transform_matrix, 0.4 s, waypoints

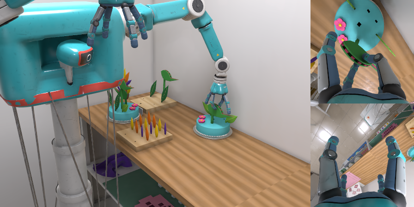R 418 21 604, 0 0 -100, 0 100 0, 126, tips 0 -73 123, 72 0 123, 0 72 123, -72 0 123. L 99 710 154, 0 -3 -100, 0 100 -3, 8, tips 0 9 122, 75 0 122, 0 -13 123, -75 0 122. Base. Camera 1095 -338 738, -77 53 -37, 57 82 -1
right matrix: -1.000 0.000 -0.001 0.418 0.000 1.000 0.000 0.021 0.001 0.000 -1.000 0.604; gripper: 0.126; thumb: 0.000 -0.073 0.123; index: 0.072 0.000 0.123; middle: 0.000 0.072 0.123; ring: -0.072 0.000 0.123
left matrix: -1.000 -0.003 -0.004 0.099 -0.002 0.999 -0.034 0.710 0.004 -0.034 -0.999 0.154; gripper: 0.008; thumb: 0.000 0.009 0.122; index: 0.075 0.000 0.122; middle: 0.000 -0.013 0.123; ring: -0.075 0.000 0.122
base: 0.000 0.000 0.000

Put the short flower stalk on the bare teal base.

left matrix: -1.000 -0.003 -0.004 0.099 -0.003 0.999 -0.033 0.711 0.004 -0.033 -0.999 0.141; gripper: 0.000; thumb: 0.000 -0.016 0.103; middle: 0.000 0.022 0.093; ring: -0.076 0.000 0.122
